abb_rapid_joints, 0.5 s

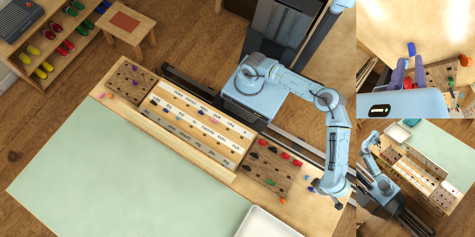R joints -79 62 -53 68 23 86 103, 426 527 45, 0 0 -100, 99 -17 0, 22. Torso joints 390. Base. Camera 863 173 1342, -27 -26 -93, -57 82 -6
MoveAbsJ [-79.0,61.7,-53.0,67.9,22.9,85.5,102.8], vmax, fine, tool0;
g_MoveTo 22.1;
Set_torso [390.3];
Set_base [0.0,0.0,0.0];

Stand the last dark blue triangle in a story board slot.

MoveAbsJ [-78.3,61.9,-50.7,68.6,22.9,82.6,97.0], vmax, fine, tool0;
Set_base [0.1,-0.2,0.0];
